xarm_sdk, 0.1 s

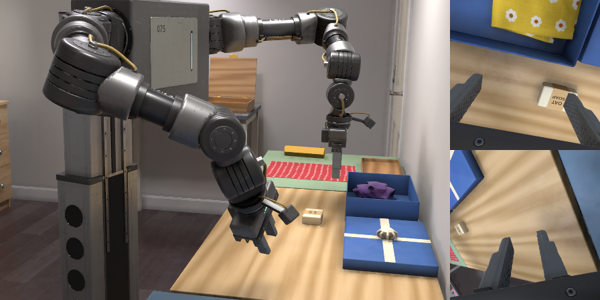R 513 -275 119, 0 64 -77, 0 -77 -64, 30. L 460 319 128, 1 0 -100, 26 -96 0, 101. Base. Camera 957 -1305 523, -45 87 -20, 89 47 1
right.set_servo_cartesian([513.3, -275.4, 119.4, -140.1, -0.1, 0.0])
right.set_gripper_position(234)
left.set_servo_cartesian([460.3, 318.7, 128.2, 180.0, -0.4, 15.3])
left.set_gripper_position(781)
base.move(0.0, 0.0, 0.0)

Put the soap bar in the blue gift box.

right.set_servo_cartesian([513.5, -275.5, 119.4, -140.1, -0.1, 0.0])
left.set_servo_cartesian([449.0, 284.4, 121.0, 179.5, -0.3, 14.8])
